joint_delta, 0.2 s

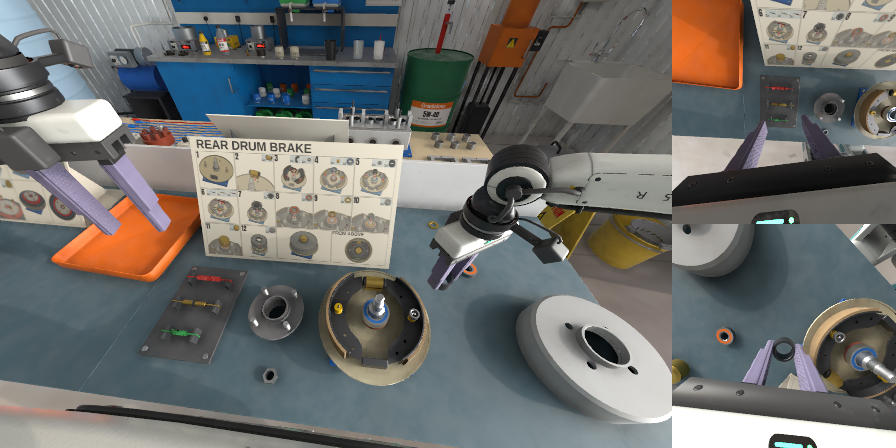R joints 105 45 -113 114 -85 75 36, 413 -191 113, 1 0 -100, -50 86 0, 38. L joints 116 74 -89 117 109 -110 59, 350 340 288, 0 0 -100, 20 -98 0, 64. Torso joints 369. Base. Head 6 47. Camera 149 8 537, 68 7 -73, 11 -99 0

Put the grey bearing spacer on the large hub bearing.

R535466533523547532551490 L501500500500501499500500 B500500500
